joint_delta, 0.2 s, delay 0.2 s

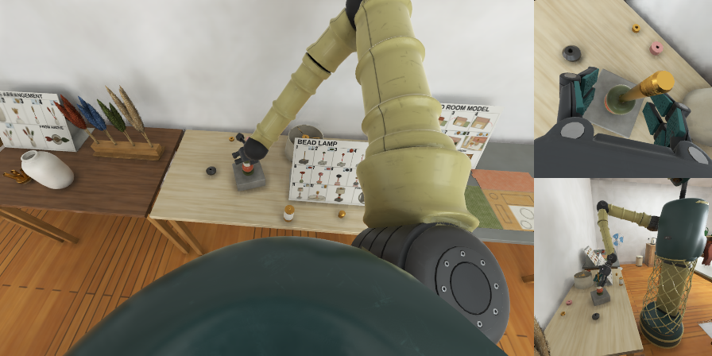R joints 112 35 22 117 23 44 127, 722 -279 168, 59 -6 -80, -9 -100 1, 82. Torso joints 820. Base. Head -30 55. Camera 114 -37 918, 50 -29 -82, -50 -87 0

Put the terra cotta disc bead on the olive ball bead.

R537525485578496549515500 B500500500 E501500
